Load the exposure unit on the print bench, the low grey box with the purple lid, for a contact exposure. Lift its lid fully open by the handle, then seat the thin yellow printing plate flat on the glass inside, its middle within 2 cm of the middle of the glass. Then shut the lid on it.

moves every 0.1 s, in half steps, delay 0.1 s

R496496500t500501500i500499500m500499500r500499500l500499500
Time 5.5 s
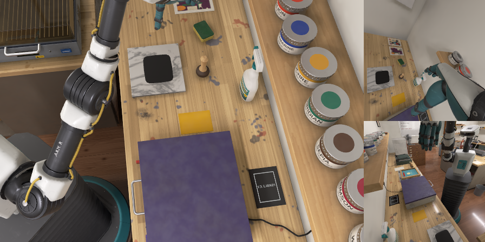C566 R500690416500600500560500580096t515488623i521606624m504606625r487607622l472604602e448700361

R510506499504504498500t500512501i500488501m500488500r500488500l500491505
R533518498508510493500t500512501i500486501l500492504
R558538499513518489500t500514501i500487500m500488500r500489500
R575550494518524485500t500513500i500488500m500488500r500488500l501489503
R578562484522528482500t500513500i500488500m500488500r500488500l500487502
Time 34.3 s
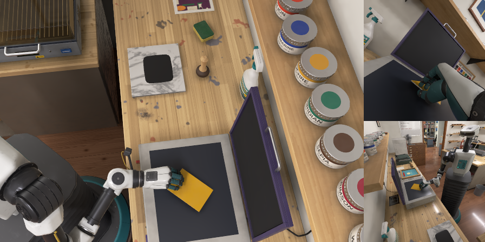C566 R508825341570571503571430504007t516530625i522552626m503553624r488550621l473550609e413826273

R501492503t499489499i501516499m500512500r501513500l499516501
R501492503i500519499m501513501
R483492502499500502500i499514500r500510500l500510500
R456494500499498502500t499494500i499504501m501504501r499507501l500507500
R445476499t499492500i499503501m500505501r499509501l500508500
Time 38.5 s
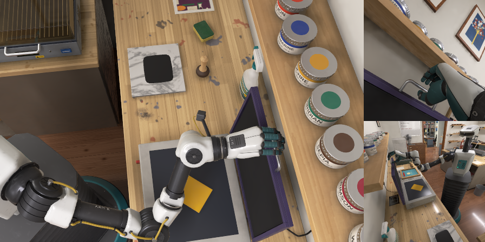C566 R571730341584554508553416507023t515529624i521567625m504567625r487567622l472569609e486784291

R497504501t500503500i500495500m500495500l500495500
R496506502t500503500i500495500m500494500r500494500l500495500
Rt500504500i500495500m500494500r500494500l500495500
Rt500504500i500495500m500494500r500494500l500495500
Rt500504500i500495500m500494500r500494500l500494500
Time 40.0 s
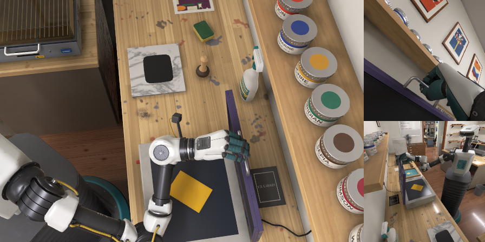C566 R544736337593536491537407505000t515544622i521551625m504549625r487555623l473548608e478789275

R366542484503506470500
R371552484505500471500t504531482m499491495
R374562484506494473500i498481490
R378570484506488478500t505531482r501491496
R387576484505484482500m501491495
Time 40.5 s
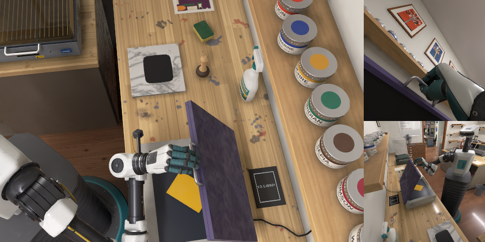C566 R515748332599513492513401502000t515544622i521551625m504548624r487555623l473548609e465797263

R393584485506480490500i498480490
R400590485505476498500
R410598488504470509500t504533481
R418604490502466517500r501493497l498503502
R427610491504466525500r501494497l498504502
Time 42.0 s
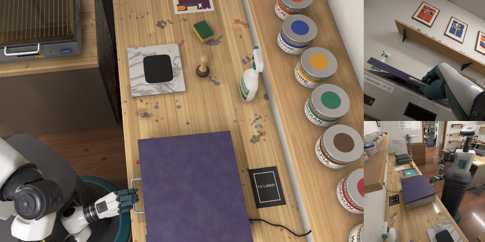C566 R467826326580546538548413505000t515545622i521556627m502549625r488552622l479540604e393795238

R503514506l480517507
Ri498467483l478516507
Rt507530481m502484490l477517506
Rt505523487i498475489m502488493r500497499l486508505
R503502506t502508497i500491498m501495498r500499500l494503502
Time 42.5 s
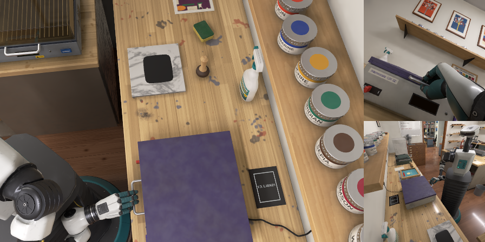C566 R467830325578550538552415505000t516546622i521558627m503550625r488553622l479542605e392796239

R501498507t500499500i500501500m499501500r500501500l499501500
R499494506t500497500i499502500m500503500r500503500l498503500
R497490505t500500499i499498499m500499499r500500499l499502500
Rt500499500i500500499m500500499r500501499l500502500
R500492504t500491501i500510500m500509500r500511501l495515504
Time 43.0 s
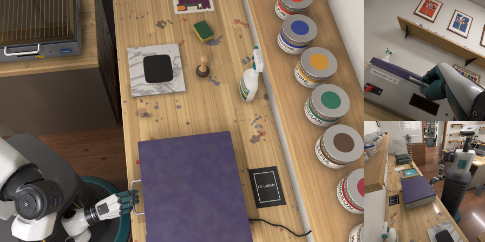C566 R466830326576551540553415506000t515542622i521561628m503554626r487555622l479541603e393794237

Rt500478501i500516498m499521498r500517500l493533506
Rt500476501i500512498m500523499r501512499l493537506
Rt500488500i500503498m501510499r500508499l494535506
Rt500499500m502500500l494537503
R515502506i500498500r500502500l496518500
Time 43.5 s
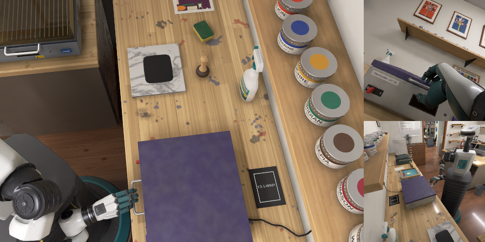C566 R464828325577550541552415506040t515519624i521574625m503575625r488570622l476567608e392793237

R501498503t500495501i500506501m500505501r500507500l499504500
R482492499500498496500t500482500i500518500m500518500r500518500l500507501
R470486499501498489500t500471500i500528500m500525501r500523502l501513498
R475478500501498489500t500473499i500526498m500525500r500522500l501515495
R487468502502498492500t500483498m500517500r500514499l500510495
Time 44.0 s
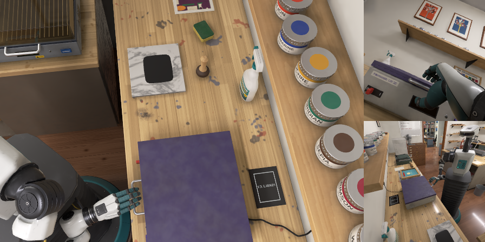C566 R464827325577547542549413507070t515505625i521591626m504589626r487589623l472593608e393792236

R496450502502498488500m500509499r500511498l499507496
R502432504504498481500
R513412505503500474500
R524398507504504472500r500501500
R528410507503504479500
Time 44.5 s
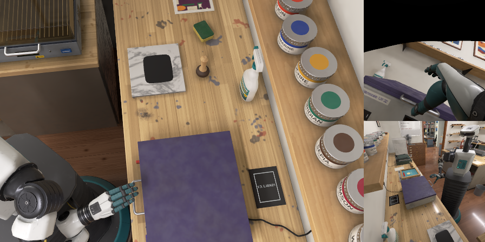C566 R464812325583534545536407505096t515488623i521606624m504606625r487607621l473601604e399788232

R527432509502504485500
R517462507
hold
hold
hold
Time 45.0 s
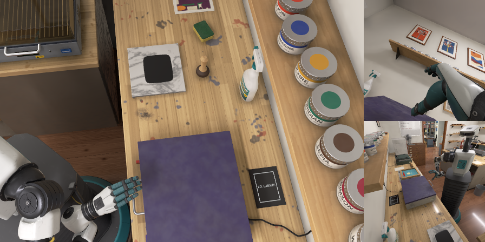C566 R469798326587524543526403503096t515488623i521606624m504607625r487607621l473601604e413786230

hold
hold
R502500505
R503500506
hold
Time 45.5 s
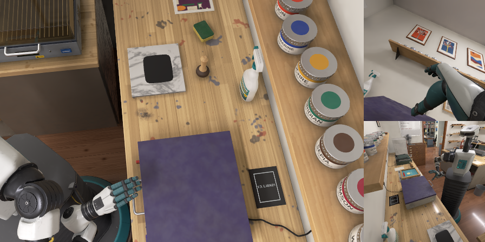C566 R469798326587524543525403503096t515488623i521606624m504607625r487607621l473601604e413787231

hold
hold
hold
hold
hold
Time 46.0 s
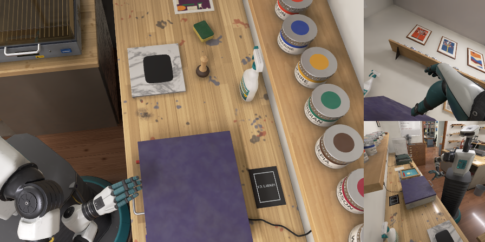C566 R470798326587524543525403503096t515488623i521606624m504607625r487607621l473601604e413787231

hold
hold
hold
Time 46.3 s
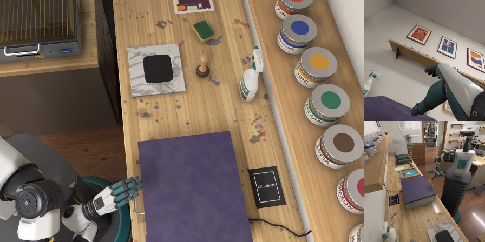C566 R470798326587524543525403503096t515488623i521606624m504607625r487607621l473601604e413787231

hold
hold
hold
hold
hold
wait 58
done
